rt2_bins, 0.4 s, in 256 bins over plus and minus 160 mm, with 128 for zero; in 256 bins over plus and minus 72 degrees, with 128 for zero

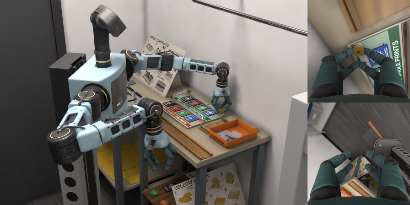R 364 -298 191, 17 0 -98, -98 0 -17, 30, tips 19 -23 131, 19 23 131, -19 23 131, -19 -23 131. L 504 506 29, 0 1 -100, -94 -35 0, 21, tips 19 18 132, 19 -19 132, -19 -7 128, -19 7 128. Base. Camera 636 -1456 1018, -22 87 -44, 97 24 -2

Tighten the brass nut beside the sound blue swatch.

0 128 128 128 128 128 128 186 128 128 128 128 128 128 128 128 128 128 128 128 121 122 128 128 128 189 188 128 131 128 128 125 128 128 123 129 128 133 129 128 128 128
